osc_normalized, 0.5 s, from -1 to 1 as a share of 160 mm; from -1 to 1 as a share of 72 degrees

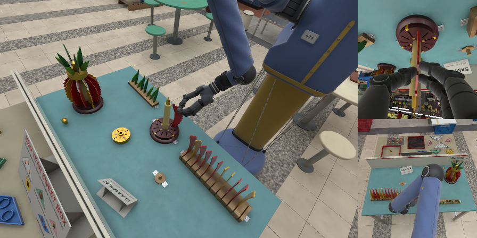R 700 -325 179, 64 -41 -65, 56 83 2, 0, tips 0 -11 176, 15 11 178, -15 10 178. Base. Camera 1217 13 813, -55 -36 -76, -67 74 13

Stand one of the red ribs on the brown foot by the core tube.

[0.000, 0.000, 0.000, 0.000, 0.000, 0.000, 0.87, 0.000, -0.087, 0.015, 0.000, 0.087, 0.025, 0.000, 0.106, 0.030, 0.000, 0.000, 0.000]
